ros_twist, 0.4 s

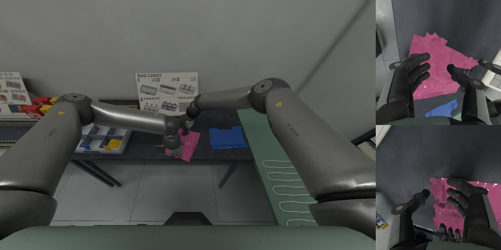R 656 53 786, 11 40 -91, -24 -88 -42, 34, tips 0 -27 145, 23 25 146, 0 25 146, -23 25 146. L 524 73 787, 42 3 -90, 90 7 43, 34, tips 0 27 145, 23 -25 146, 0 -24 147, -23 -25 146. Base. Head 0 49. Camera 133 0 1431, 66 0 -75, 0 -100 0

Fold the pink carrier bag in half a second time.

right_twist: {linear: {x: -0.029, y: 0.092, z: -0.001}, angular: {x: 0.01, y: 0.00, z: 0.51}}
right_gripper: {position: 0.036}
right_thumb: {thumb_x: 0.000, thumb_y: 0.000, thumb_z: 0.000}
right_index: {index_x: 0.000, index_y: 0.000, index_z: 0.000}
right_middle: {middle_x: 0.000, middle_y: 0.000, middle_z: 0.000}
right_ring: {ring_x: 0.000, ring_y: 0.000, ring_z: 0.000}
left_twist: {linear: {x: -0.031, y: 0.022, z: 0.000}, angular: {x: 0.00, y: 0.01, z: 0.51}}
left_gripper: {position: 0.038}
left_thumb: {thumb_x: 0.000, thumb_y: 0.000, thumb_z: 0.000}
left_index: {index_x: 0.000, index_y: 0.000, index_z: 0.000}
left_middle: {middle_x: 0.000, middle_y: -0.003, middle_z: 0.000}
left_ring: {ring_x: 0.000, ring_y: 0.000, ring_z: 0.000}
cmd_vel: {linear: {x: 0.000, y: 0.000}, angular: {z: 0.000}}
head: {pan: 0.00, tilt: 0.00}
